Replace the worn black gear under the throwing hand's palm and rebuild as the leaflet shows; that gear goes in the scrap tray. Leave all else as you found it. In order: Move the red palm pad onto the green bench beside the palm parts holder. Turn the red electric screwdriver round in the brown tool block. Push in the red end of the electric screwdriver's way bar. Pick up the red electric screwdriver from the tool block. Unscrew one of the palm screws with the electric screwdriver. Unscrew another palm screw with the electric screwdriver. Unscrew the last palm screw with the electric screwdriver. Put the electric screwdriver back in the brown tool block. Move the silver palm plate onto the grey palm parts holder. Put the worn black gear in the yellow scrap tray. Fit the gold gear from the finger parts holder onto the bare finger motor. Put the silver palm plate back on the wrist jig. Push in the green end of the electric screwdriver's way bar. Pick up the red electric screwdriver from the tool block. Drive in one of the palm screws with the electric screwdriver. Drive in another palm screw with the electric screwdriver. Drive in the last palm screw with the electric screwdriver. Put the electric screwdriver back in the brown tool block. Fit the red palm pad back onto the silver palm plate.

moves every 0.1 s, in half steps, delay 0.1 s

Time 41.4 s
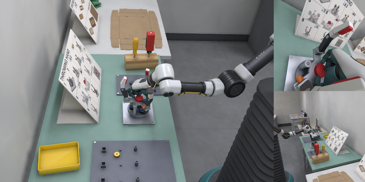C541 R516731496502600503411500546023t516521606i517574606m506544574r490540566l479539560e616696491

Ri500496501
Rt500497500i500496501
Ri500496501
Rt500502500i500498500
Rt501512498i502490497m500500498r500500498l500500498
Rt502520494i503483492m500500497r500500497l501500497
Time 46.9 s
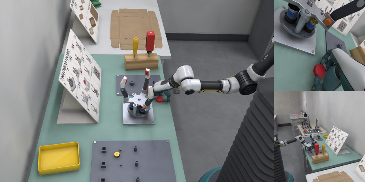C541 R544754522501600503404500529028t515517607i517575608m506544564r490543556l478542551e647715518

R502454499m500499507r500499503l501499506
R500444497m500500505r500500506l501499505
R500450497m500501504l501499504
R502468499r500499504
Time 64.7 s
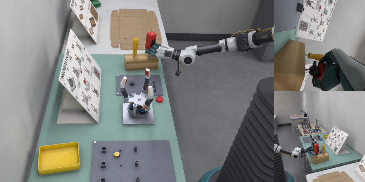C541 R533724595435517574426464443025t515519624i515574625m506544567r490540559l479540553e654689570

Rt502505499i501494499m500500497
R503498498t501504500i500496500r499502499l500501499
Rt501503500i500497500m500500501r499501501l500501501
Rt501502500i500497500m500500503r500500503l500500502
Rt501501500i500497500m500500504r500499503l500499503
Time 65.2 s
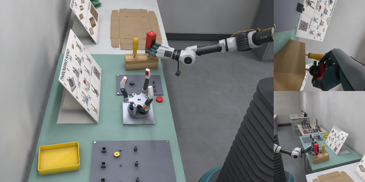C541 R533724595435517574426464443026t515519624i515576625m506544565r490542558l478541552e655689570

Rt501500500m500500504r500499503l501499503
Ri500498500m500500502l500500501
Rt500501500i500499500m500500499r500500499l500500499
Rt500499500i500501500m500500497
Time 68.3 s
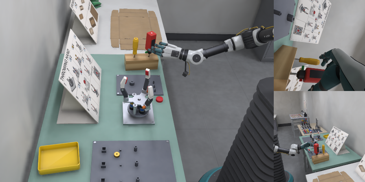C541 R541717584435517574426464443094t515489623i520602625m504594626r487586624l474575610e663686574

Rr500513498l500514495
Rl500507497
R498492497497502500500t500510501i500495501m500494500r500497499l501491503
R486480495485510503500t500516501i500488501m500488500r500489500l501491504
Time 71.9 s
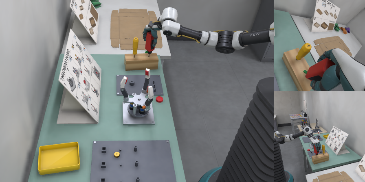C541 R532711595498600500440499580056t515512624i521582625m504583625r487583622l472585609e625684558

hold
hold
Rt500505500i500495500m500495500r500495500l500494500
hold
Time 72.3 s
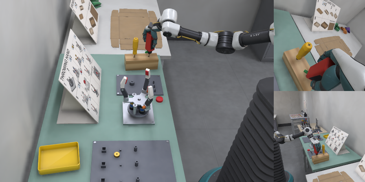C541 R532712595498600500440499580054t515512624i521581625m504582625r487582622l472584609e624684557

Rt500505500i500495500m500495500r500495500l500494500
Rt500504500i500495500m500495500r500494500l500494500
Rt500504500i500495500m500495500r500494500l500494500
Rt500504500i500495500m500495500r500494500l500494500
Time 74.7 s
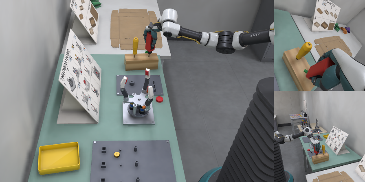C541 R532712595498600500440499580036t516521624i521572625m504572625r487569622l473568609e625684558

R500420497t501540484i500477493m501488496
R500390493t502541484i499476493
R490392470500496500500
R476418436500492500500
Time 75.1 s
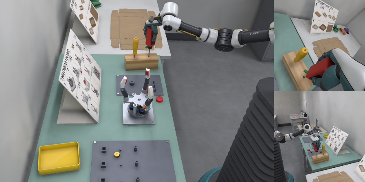C541 R531701595498600500440499580036t516521624i522572626m505572625r488569622l473568609e622681559

R462452404500488500500
R454472390500486500500
R452480387500486497500
R453484388500486497500
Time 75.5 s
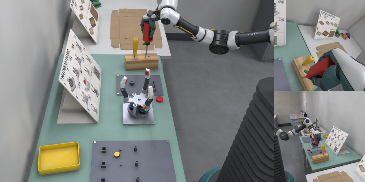C541 R524690577498600500434499575036t516521624i521572626m505572625r488569622l473568609e610680543

R453484388500486500500
R453484388500486500500
R453484388500486500500
R452482387499486498500
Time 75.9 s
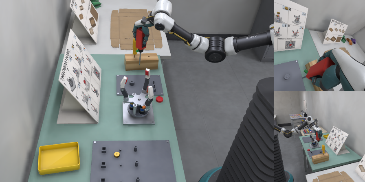C541 R516688559499600500428499570036t516521624i521572626m505572625r488569622l473568609e604679530

R453484385500486500500
R453484385500486500500
R457484387500486500500
R462482387500484500500
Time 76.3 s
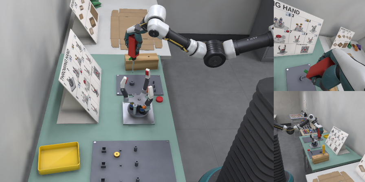C541 R506686538500600500422500563036t516521624i521572626m505572625r488569622l473568609e597674514

R485486385500484500500
R516490387500484500500
R543492389498484501500
R559494390498484501500
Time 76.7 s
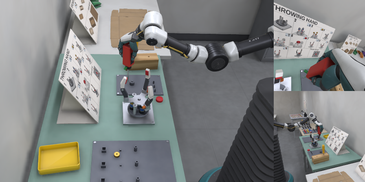C541 R502684516500600500416500555036t516521624i521572626m505572625r488569622l473568609e596670501

R555494393500486500500
R543498389499488498500
R521498400499492498500
R502500422
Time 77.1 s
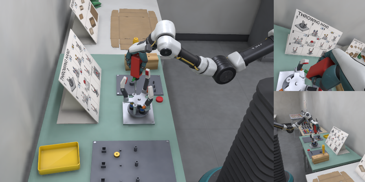C541 R512684496500600500412500547036t516521624i521572626m505572625r488569622l473568609e602678489

R493498453500498500500
R496496478
hold
hold
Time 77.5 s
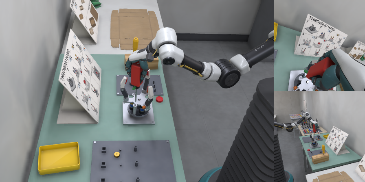C541 R511685485500600499411501545036t516521624i521572626m505572625r488569622l473568609e603676482

hold
R503498498t501541484m500488496
R503500498
R504504499
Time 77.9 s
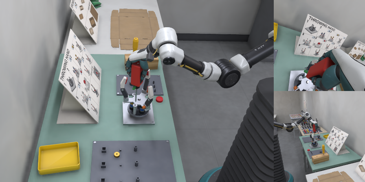C541 R511685485500600499411501545036t516521624i521572626m504572625r488569622l473568609e603676482

R504504499498502501500
R504504499
R503504500
R503506500
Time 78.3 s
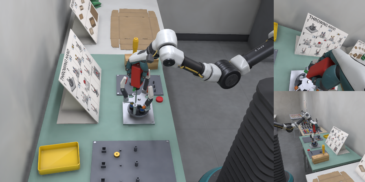C541 R512687485500600498411501545036t515521624i521572626m504572625r488569622l473568609e603677482

R504512499
R503520498
R503528498
R503530498
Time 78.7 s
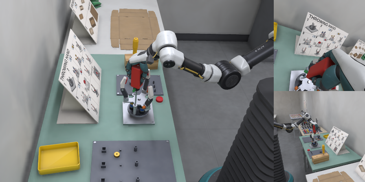C541 R512688485499600498411500546035t515521624i521572626m504572625r488569622l473568609e604678483

hold
Rt504541483
hold
hold
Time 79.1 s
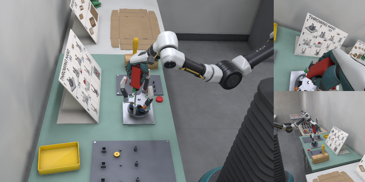C541 R512689485498600498411499546035t516521624i520572626m504572625r488569622l473568609e604678483

R503504498
R503482498
R500470497
R502464496
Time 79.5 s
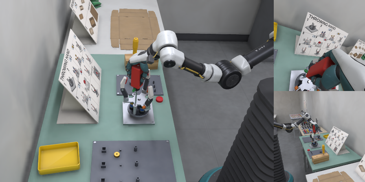C541 R512688486500600498411501546035t518522624i520572626m504572625r488569621l473568609e604677483

R506474495
R508488497500500503500
R504496499
hold
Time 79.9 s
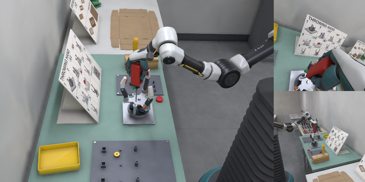C541 R512685485499600498411500546035t518522624i520572626m504572625r488569621l473568609e603676482

hold
hold
hold
R503498498
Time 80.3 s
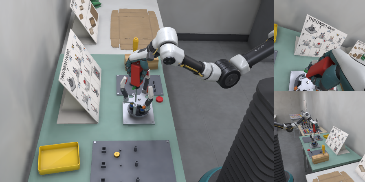C541 R511685485499600498411500546035t518522624i520572626m504572625r488569621l473568609e603676482

R503502498
R504506499500498503500
R504504499
R504506499
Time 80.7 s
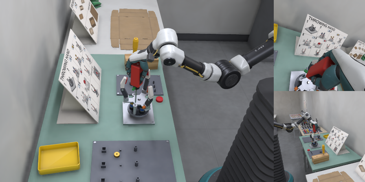C541 R511686485498600498411500545035t518522624i520572626m504572625r488569621l473568609e603677483

R503506498
R503508498
R503510498
R502518499
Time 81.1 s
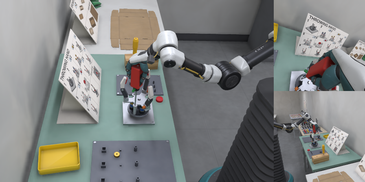C541 R511689485498600498411499545035t518522624i520572626m504572625r488569621l473568609e604679483

R504528499
R504530499
hold
hold
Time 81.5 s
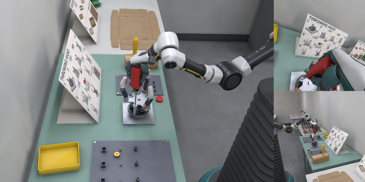C541 R512689485496600497411498545035t518522624i520572626m504572625r488568621l473568609e605679483

R502510499
R502490499
R502476499
R502464499
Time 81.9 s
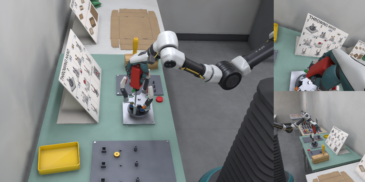C541 R511689486498600497411500545035t518522624i520572626m504572625r488569621l473568609e604679483

R505464496
hold
hold
hold
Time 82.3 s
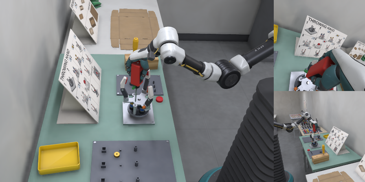C541 R512684485498600498411499545035t518522624i520572626m504572625r488569621l473568609e603677482

hold
hold
R503498500
R504500499
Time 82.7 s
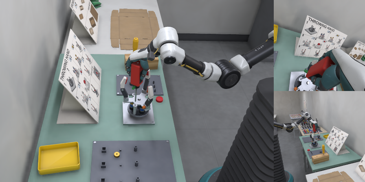C541 R511685485498600498411499545035t518522624i520572626m504572625r488569621l473568609e603677483

R504500499501502502500
hold
hold
hold
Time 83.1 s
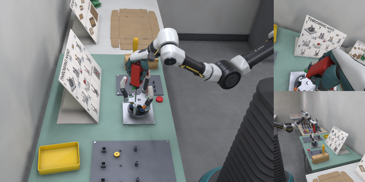C541 R512685486497600498411499546035t518522624i520572626m504572625r488569621l473568609e604677482

R503498498
R503502498
R503506498
R503506498
R503508498
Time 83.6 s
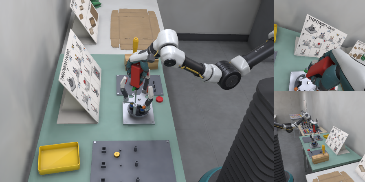C541 R512687485498600498411499546035t518522624i520572626m504572625r488569621l473568609e604678482

R503510498
R503520498
R503526498
R504526499500500500500
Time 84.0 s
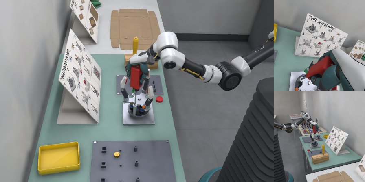C541 R511689485497600498411498546035t518522624i520572626m504572625r488569621l473568609e605679483

R504526499
R502526499
hold
hold
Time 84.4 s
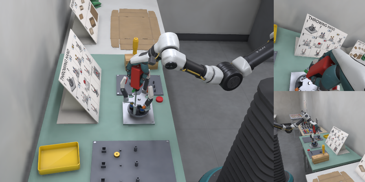C541 R512689485495600498411497546035t518522624i520573626m504572625r488568621l473568609e605680483

hold
hold
hold
hold
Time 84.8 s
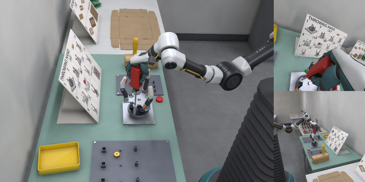C541 R511689485495600498411497546035t519522624i520573626m504572625r488568621l473568609e605680483

hold
hold
hold
hold
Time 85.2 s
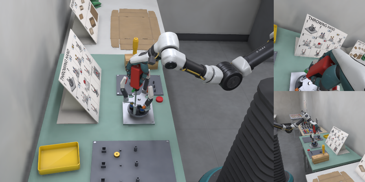C541 R511689485495600498411497546035t519522624i520573626m504572625r488568621l473568609e605680483

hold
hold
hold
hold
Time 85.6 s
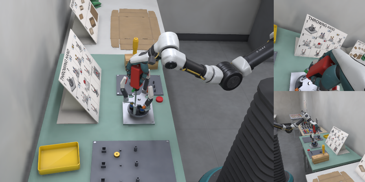C541 R512689485495600498411497546035t519522624i520573626m504572625r488568621l473568609e605680483

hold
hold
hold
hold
